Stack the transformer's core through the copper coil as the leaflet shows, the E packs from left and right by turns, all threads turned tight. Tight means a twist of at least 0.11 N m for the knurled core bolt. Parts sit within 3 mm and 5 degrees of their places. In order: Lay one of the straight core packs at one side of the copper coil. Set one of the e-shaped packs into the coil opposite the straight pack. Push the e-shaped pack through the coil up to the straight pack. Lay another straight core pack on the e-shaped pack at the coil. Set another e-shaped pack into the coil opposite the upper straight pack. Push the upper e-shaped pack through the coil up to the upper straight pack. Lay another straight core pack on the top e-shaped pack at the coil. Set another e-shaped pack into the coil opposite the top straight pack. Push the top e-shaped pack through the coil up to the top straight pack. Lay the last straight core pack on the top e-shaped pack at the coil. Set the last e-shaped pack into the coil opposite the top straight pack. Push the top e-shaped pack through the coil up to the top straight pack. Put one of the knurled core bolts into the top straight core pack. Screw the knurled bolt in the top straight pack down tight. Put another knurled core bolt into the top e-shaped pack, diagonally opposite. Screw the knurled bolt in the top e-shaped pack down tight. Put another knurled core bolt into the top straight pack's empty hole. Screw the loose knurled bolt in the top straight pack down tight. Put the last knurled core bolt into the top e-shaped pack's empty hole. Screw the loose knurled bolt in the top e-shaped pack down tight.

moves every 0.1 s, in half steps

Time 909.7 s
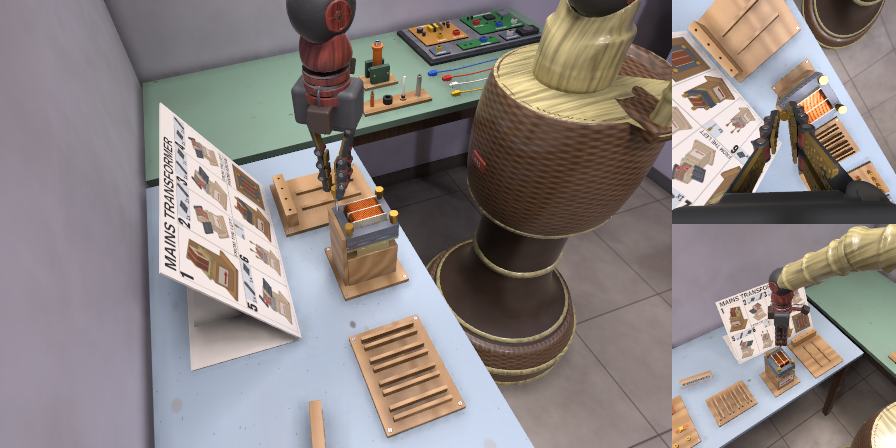C547 R495617385500600500596500470012e567484428

Re495516495
hold
R502496502
hold
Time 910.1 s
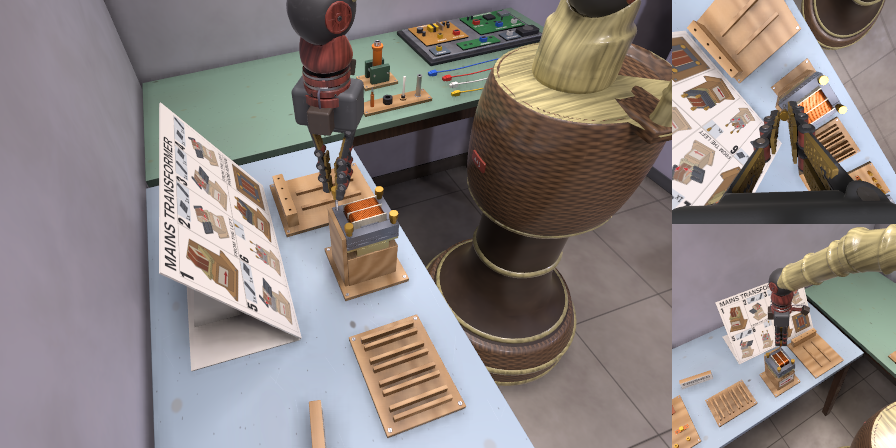C547 R495617384500600500596500470012e567484428

R502506502
R502514502
R502520502
R502518502
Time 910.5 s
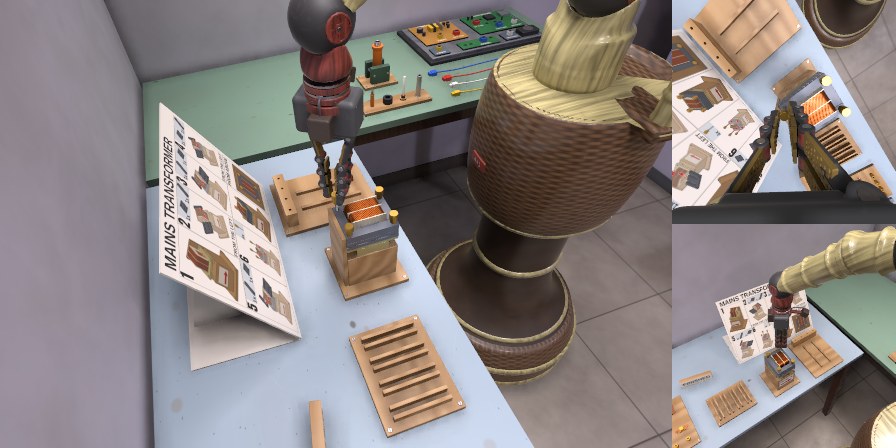C547 R495620384500600501596500470012e566486427

R502516502
R502514502
R502510502
R502506502
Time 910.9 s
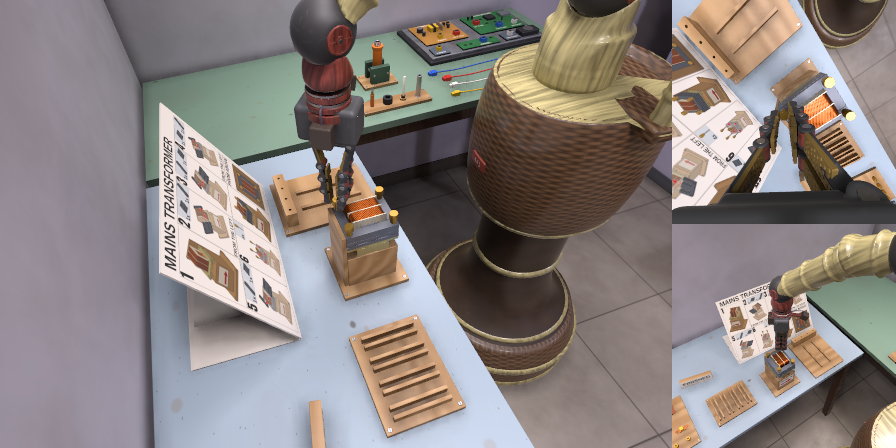C547 R495623385500600500596500470012e565487427

hold
hold
R502500502500550500500
R504500503500598500500
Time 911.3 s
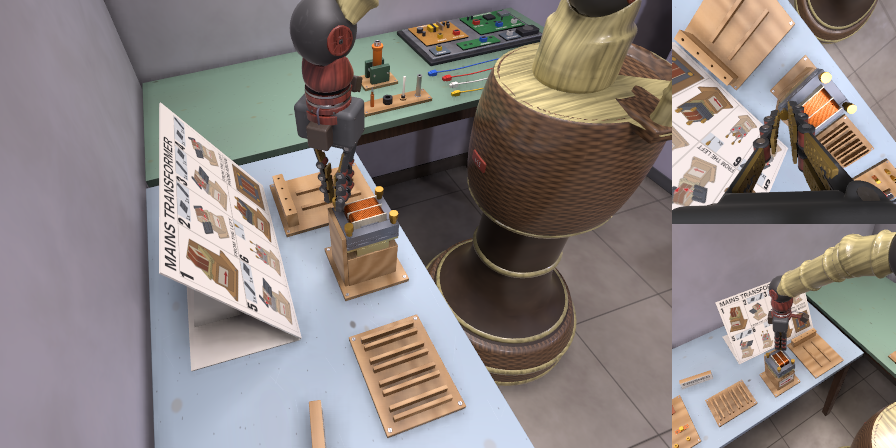C547 R495623385500600501587500450012e565487426

R504500503498624500500
R504500503498626502500
R504500501500626502500
R504498501500626500500
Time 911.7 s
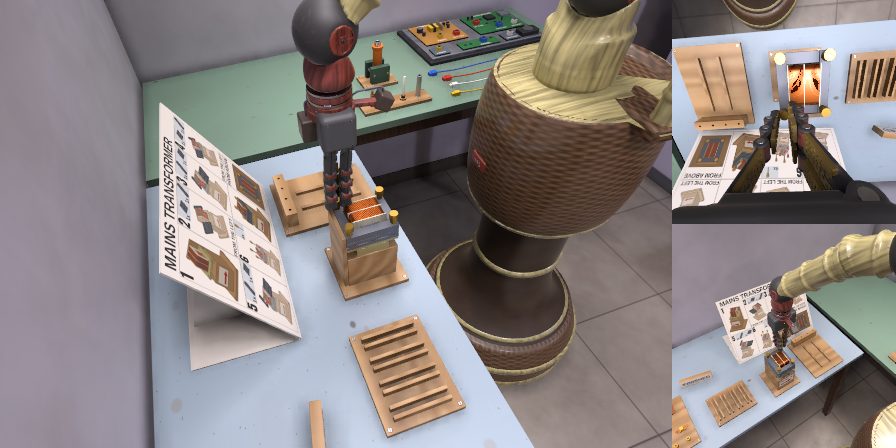C547 R495623385499600501518501402012e565487426

R502498500498626500500
R502498500498626500500
R502498500498626502500
R502498500498628502500
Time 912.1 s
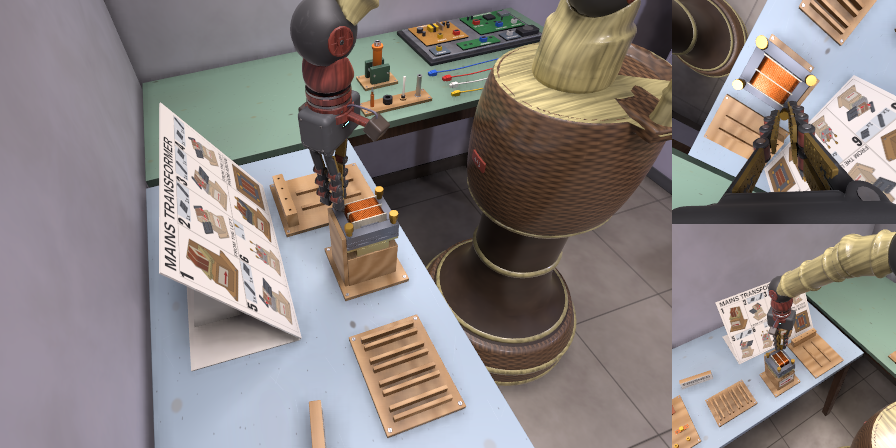C547 R495623385500600501435501424012e565487426

R502498500498628502500
R502498500498626502500
R502498500498626502500
R502498502500626502500
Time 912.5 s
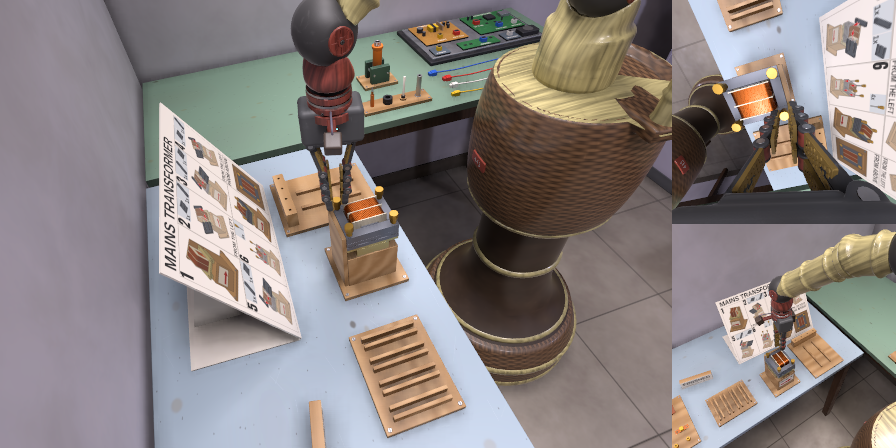C547 R495624385500600501400500502012e565487426

R502498502500626500500
R502498502500620500510
R502498502500590502508
R502498502500554502500
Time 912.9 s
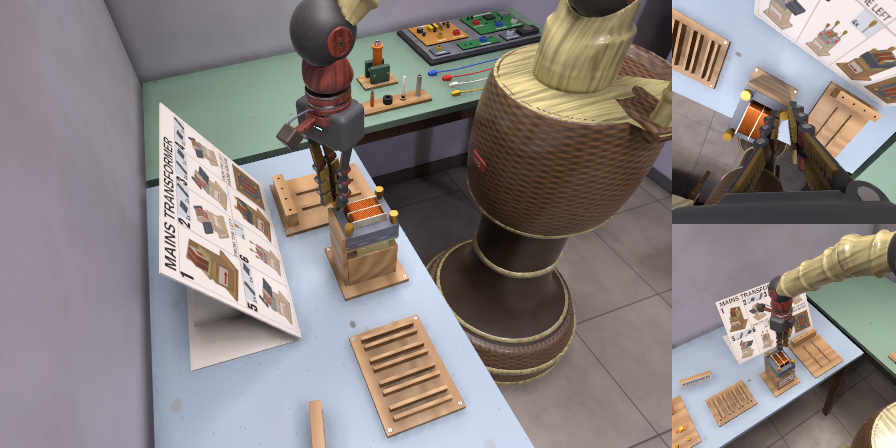C547 R495624384500600501426499568012e565487426

R502498502500514500500
R502498502500482500500
R502496502500438500500
R502494502498400500500
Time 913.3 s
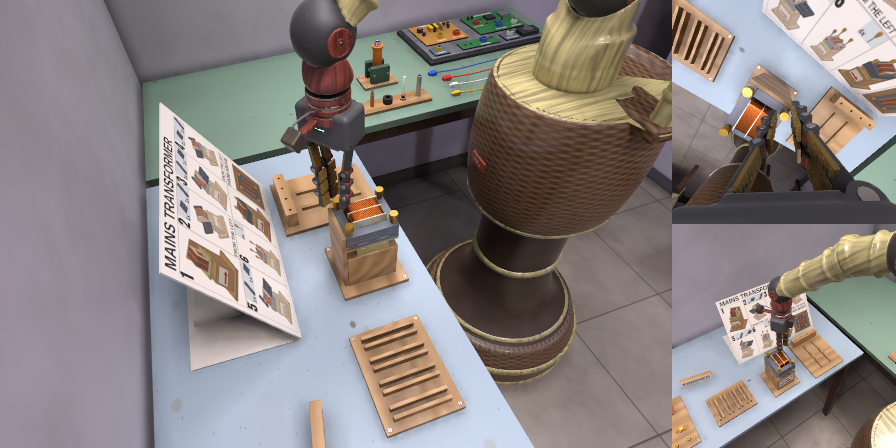C547 R495624384500600501412500548020e565487426

R502494502498380500500
R501494504500376500500
R504496503500376500500
R502496502500378500500
